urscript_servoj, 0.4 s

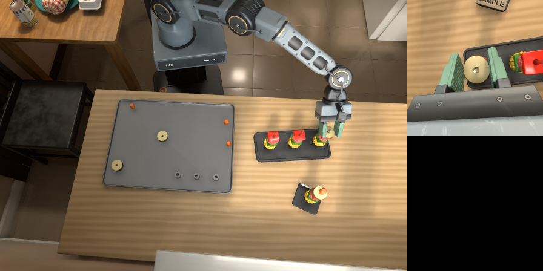R joints -50 65 43 -46 52 -102, 594 475 983, 70 -5 -71, -7 -100 0, 38. Torso joints 522. Camera 882 50 1865, -35 1 -94, 12 99 -4
servoj([-0.8783, 1.1307, 0.7587, -0.8096, 0.9140, -1.7865])
rq_move(152)
set_torso([0.522])

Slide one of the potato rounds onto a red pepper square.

servoj([-0.8782, 1.1313, 0.7588, -0.8100, 0.9123, -1.7859])
rq_move(109)
